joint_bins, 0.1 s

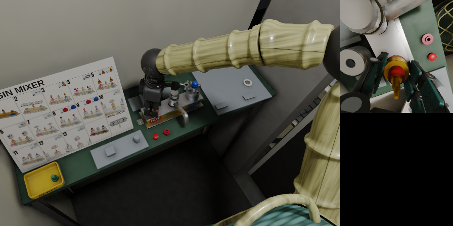R joints 152 7 33 110 -26 -52 163, 636 6 75, 0 1 -100, -88 48 0, 42. Torso joints 464. Base. Camera 147 155 832, 50 -22 -84, -29 -95 8

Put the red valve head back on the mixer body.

128 128 128 128 127 128 127 130 128 128 128 128
